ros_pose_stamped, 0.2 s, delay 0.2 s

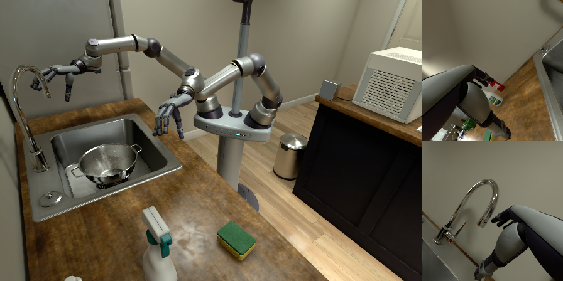R 666 -626 1111, 65 -9 -76, 73 -21 65, 106, tips 16 -12 136, 28 115 137, 6 115 138, -18 116 134. L 729 -63 1086, 57 24 -79, -82 28 -51, 106, tips 17 12 135, 28 -114 137, 5 -115 138, -18 -116 134. Camera 1387 288 1547, -80 -25 -55, -32 94 5
right_pose: {position: {x: 0.6663, y: -0.6261, z: 1.1109}, orientation: {x: 0.738, y: 0.579, z: 0.243, w: 0.248}}
right_gripper: {position: 0.1056}
right_thumb: {thumb_x: 0.0163, thumb_y: -0.0122, thumb_z: 0.1356}
right_index: {index_x: 0.0284, index_y: 0.1147, index_z: 0.1373}
right_middle: {middle_x: 0.0055, middle_y: 0.1154, middle_z: 0.1378}
right_ring: {ring_x: -0.0176, ring_y: 0.1161, ring_z: 0.1338}
left_pose: {position: {x: 0.7291, y: -0.0631, z: 1.0865}, orientation: {x: -0.595, y: 0.734, z: -0.090, w: 0.315}}
left_gripper: {position: 0.1056}
left_thumb: {thumb_x: 0.0165, thumb_y: 0.0124, thumb_z: 0.1355}
left_index: {index_x: 0.0283, index_y: -0.1144, index_z: 0.1374}
left_middle: {middle_x: 0.0055, middle_y: -0.1153, middle_z: 0.1381}
left_ring: {ring_x: -0.0176, ring_y: -0.1158, ring_z: 0.1337}

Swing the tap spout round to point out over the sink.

right_pose: {position: {x: 0.6588, y: -0.5978, z: 1.1090}, orientation: {x: 0.718, y: 0.599, z: 0.238, w: 0.262}}
right_gripper: {position: 0.1054}
right_thumb: {thumb_x: 0.0167, thumb_y: -0.0120, thumb_z: 0.1360}
right_index: {index_x: 0.0281, index_y: 0.1145, index_z: 0.1374}
right_middle: {middle_x: 0.0055, middle_y: 0.1156, middle_z: 0.1378}
right_ring: {ring_x: -0.0172, ring_y: 0.1156, ring_z: 0.1338}
left_pose: {position: {x: 0.7291, y: -0.0631, z: 1.0864}, orientation: {x: -0.595, y: 0.734, z: -0.090, w: 0.315}}
left_thumb: {thumb_x: 0.0165, thumb_y: 0.0119, thumb_z: 0.1364}
left_index: {index_x: 0.0280, index_y: -0.1147, index_z: 0.1375}
left_middle: {middle_x: 0.0055, middle_y: -0.1155, middle_z: 0.1381}
left_ring: {ring_x: -0.0176, ring_y: -0.1156, ring_z: 0.1337}
